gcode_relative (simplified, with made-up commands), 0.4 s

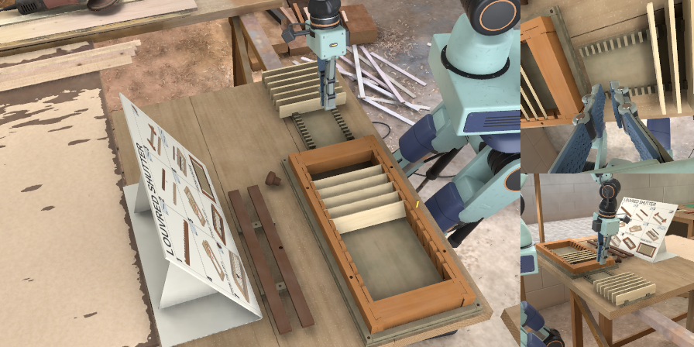R 357 5 96, -6 22 -97, 24 -94 -23, 12. Camera 548 1135 1056, -2 -69 -73, -100 5 -2

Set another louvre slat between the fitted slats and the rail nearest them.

G91 G1 X10.8 Y-60.7 Z-15.8 A-10.9 B-2.7 C0.1 S12.0
